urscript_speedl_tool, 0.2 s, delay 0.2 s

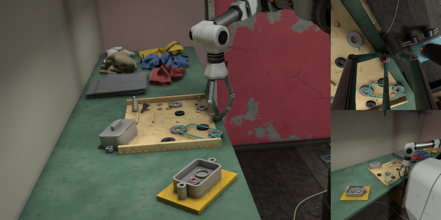R 147 587 1397, 0 100 0, 52 0 -86, 25, tips 0 -21 199, 12 7 199, -18 12 199. Base. Camera 608, -3 37 93, 100 8 0

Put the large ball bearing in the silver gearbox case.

speedl(in_tool([-0.187, 0.143, -0.056, 0.00, -0.01, 0.04]), a=5)
rq_move(240)
set_thumb([0.000, 0.000, 0.000])
set_index([0.000, 0.000, 0.000])
set_middle([0.000, 0.000, 0.000])
set_base([0.000, 0.000, 0.00])
